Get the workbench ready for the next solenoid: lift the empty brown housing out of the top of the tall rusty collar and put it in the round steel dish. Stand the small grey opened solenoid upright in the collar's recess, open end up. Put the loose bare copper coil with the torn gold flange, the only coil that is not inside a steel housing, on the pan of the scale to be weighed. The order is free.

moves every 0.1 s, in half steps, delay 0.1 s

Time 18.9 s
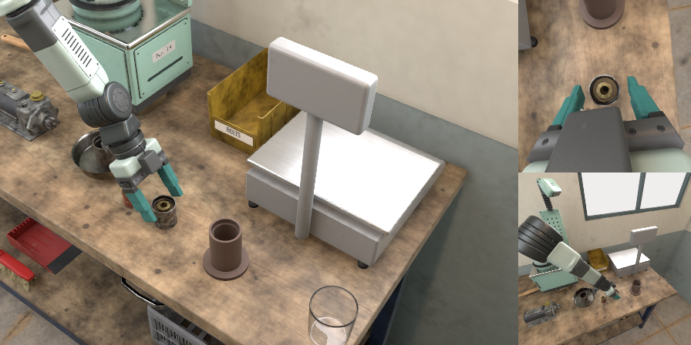C544 R460728454542587473446500416072e397607483

R504510498
hold
hold
R500500500500500500464
hold
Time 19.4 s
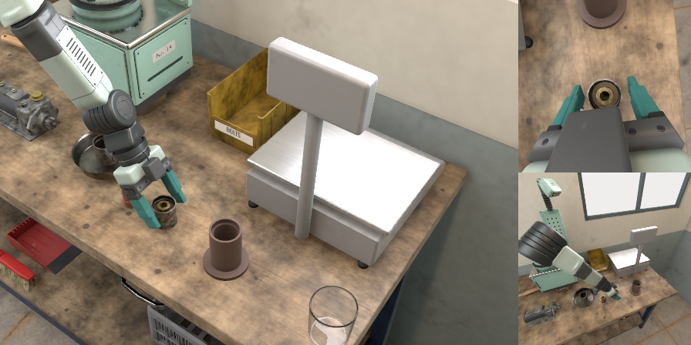C544 R461730454542587473446500416072e398608482

hold
hold
hold
hold
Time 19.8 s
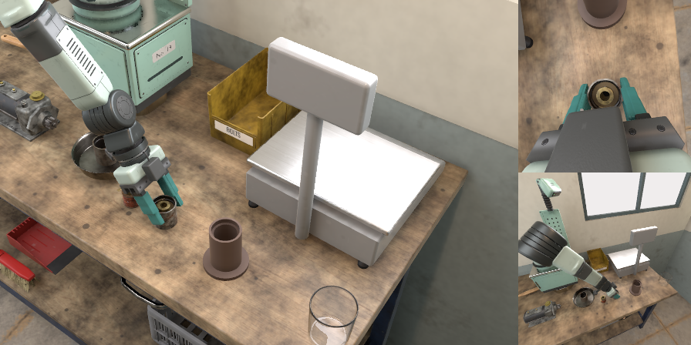C544 R461730454542587473446500416049e398608482

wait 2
R504478495500502500500
R512454489501504502500
R527432474501510502500
R539420463501516502500
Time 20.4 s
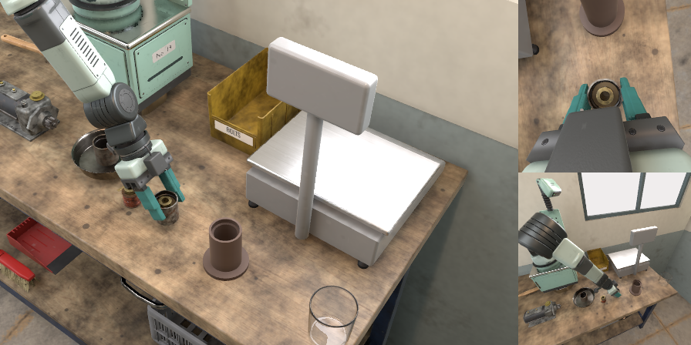C544 R464722451540587472443500418049e403600485

R551418455501518502500
R557420450501520502500
R566426445500524500500
R571432442499526498500
